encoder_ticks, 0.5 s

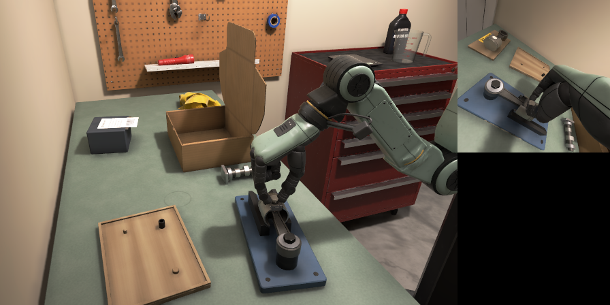R joints 3 5 130 -2 -97 2, 549 -12 99, 1 0 -100, 99 -10 1, 4, tips 20 39 148, 22 69 150, 8 54 76, -13 52 67. Torso joints 652. Base. Camera 778 497 490, -23 -85 -47, -97 25 1
2083,2106,3523,2027,940,2071,4,20,39,148,22,69,150,8,54,76,-13,52,67,652,0,0,2048

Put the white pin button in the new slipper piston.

2083,2106,3523,2027,940,2071,7,19,36,148,22,72,150,8,54,76,-13,52,67,651,0,0,2048
